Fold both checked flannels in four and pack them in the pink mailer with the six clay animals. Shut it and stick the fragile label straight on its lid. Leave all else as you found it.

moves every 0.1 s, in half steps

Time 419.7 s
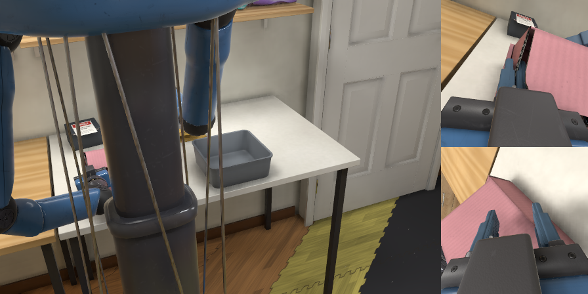C528 R412672583428564474525560576053e484624525 L395673543460512591590488541006e383628428

R499512497
hold
hold
R501500498
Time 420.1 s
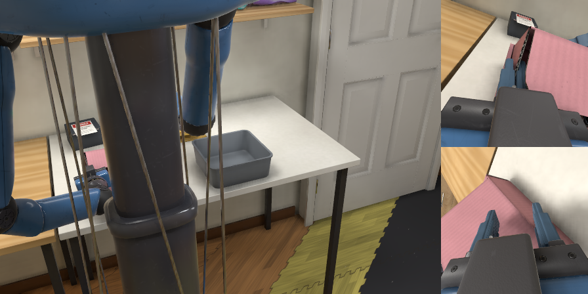C528 R412674583428564474525560576053e484624525 L395673543460512591590488541006e383628428

R502508497501500498500
R501514494
R501512494
R503508495
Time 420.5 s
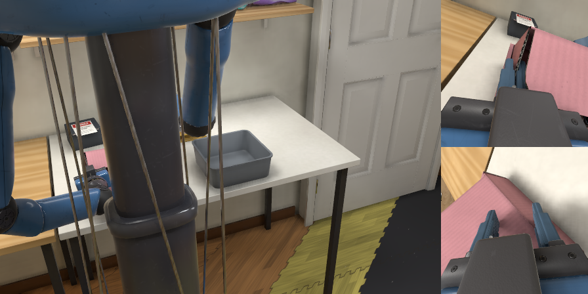C528 R412676581428565474526559576053e484625524 L395673543460512591590488541006e383628428

hold
hold
hold
L502500501500502500514
hold
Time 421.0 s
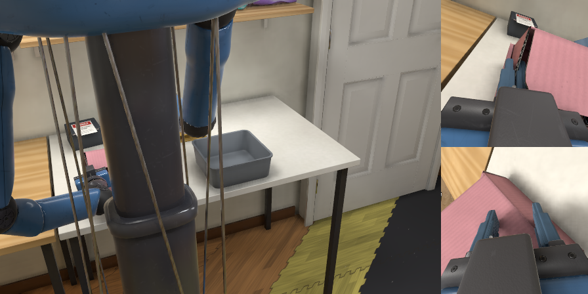C528 R413676581428564474526559576054e484625523 L395673543461512591591488541006e383628428

L500500500500500500500
hold
hold
hold
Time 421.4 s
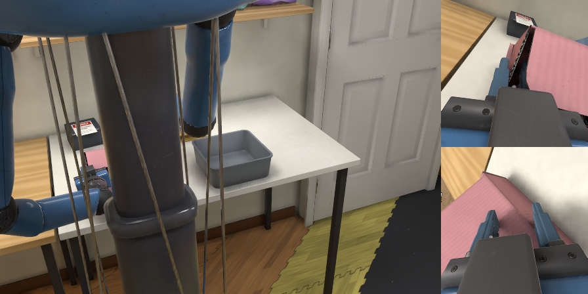C528 R413677581428564474526559576053e484625523 L395673543461512591591488541020e384628428

hold
hold
L506500490496500507500
L511498477491502511500
L511498465488508512500
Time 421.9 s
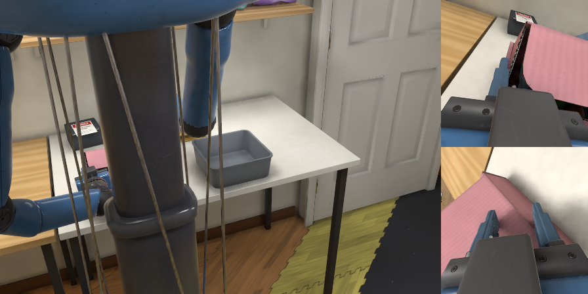C528 R413677581428564474526559576054e484625523 L396673540461513591591493540020e381627427

L504498458489514510500
L488496453488518505500
L472492453485518498500
L466490455478514494500
